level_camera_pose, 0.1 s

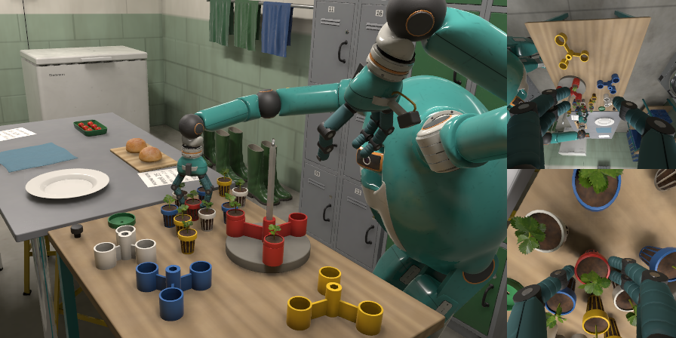R -163 616 1352, 1 100 0, 99 -1 -16, 48, tips 0 -33 146, 12 32 147, -12 32 147. L 152 234 731, -23 90 37, -85 0 -52, 61, tips 0 40 146, 12 -38 147, -12 -39 147. Base. Camera 675, 1 35 94, 100 -3 0
R459654588501600500599499484048t500500500i500500500m500500500 L538558433477590537415500448061t500500500i500500500m500500500 B500500500

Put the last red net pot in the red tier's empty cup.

R459654588501600500599499484030t500507499i500495499m500494499 L538558433477590537415500448062t500501500m500499500
